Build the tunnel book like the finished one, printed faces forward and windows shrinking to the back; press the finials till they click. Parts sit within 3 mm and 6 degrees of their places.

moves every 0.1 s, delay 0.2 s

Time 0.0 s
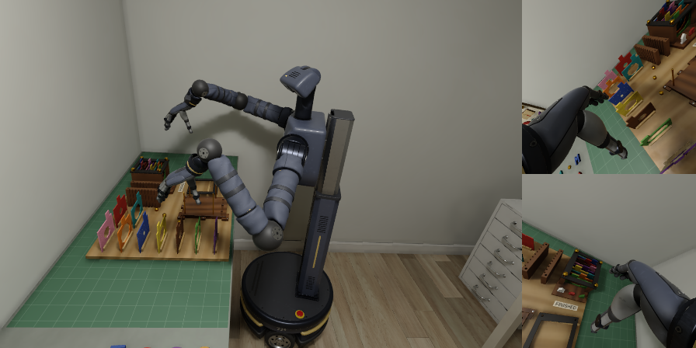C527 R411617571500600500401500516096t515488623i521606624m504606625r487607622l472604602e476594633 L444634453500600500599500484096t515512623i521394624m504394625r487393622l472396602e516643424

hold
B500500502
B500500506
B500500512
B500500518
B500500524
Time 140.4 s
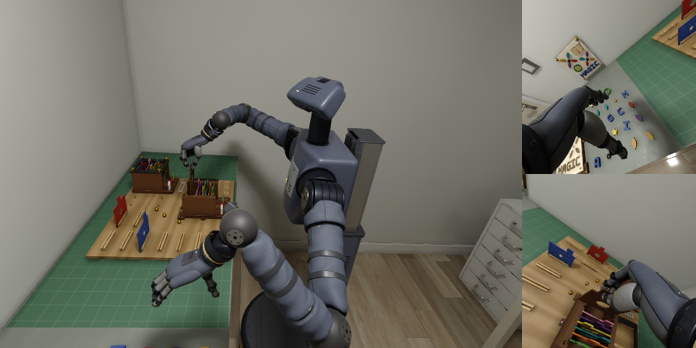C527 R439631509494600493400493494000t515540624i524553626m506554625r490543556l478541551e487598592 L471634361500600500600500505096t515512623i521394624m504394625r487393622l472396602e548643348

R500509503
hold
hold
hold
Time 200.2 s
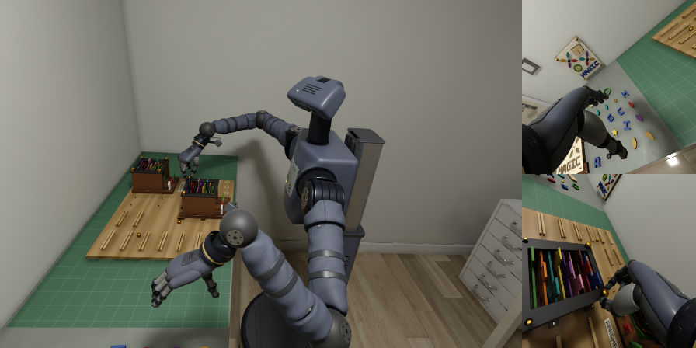C527 R430658537495600496434493425009t515530624i516564625m507545563r490542556l478542551e508609609 L471634361500600500600500505096t515512623i521394624m504394625r487393622l472396602e548643348

Rm500499507r500499506l500499503
Rt500499500i500501500m499500504l501498505
Rm499501504r500499505l501499504
Rm500500502r500500502
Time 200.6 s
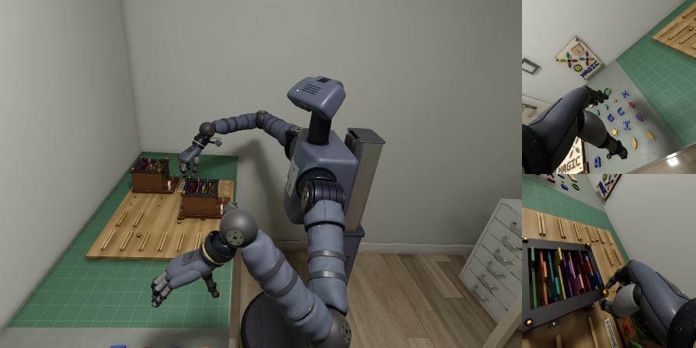C527 R430658537495600496434493425011t515528624i516566625m507543569r490541562l478540555e508609609 L471634361500600500600500505096t515512623i521394624m504394625r487393622l472396602e548643348

Ri499500500m500500502r500500502
Rm500500502l500500501
R500496500t500499500i500501500m500500502
R500487500
R499478497e498491499 Le499500500
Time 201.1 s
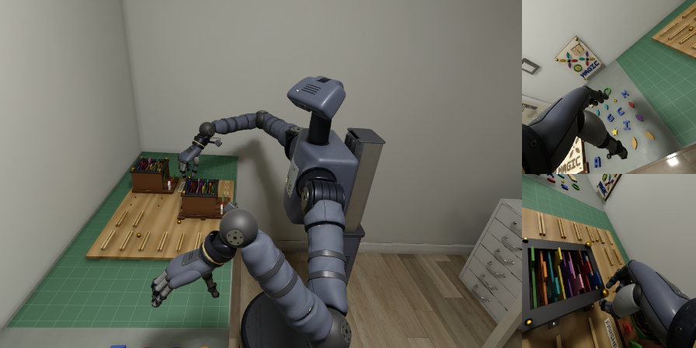C527 R430658537495600496434494425012t515528624i515567625m506543573r490540566l479539559e508609609 L471634361500600500600500505096t515512623i521394624m504394625r487393622l472396602e548643348

R496473491500499500500e491489495
R491476482501498500500
R486489474501497500500
R483503467500497500500
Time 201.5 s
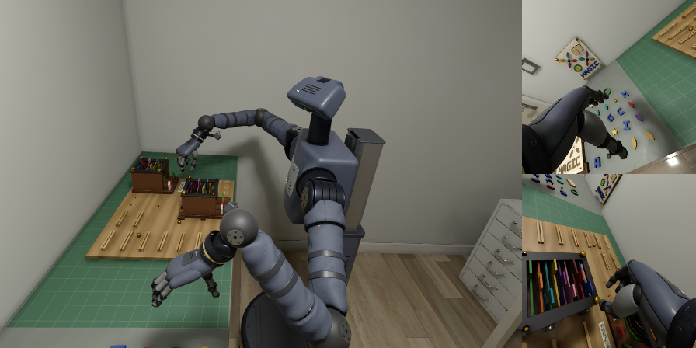C527 R428649534495600496435493424013t515527624i516568625m506543574r490540566l479539559e506606608 L471634361500600500600500505096t515512623i521394624m504394625r487393622l472396602e548644348

R480514462500496499500
R479521459500495499500
R478523457500495500500e465506468
R479523456500496500500e467507465
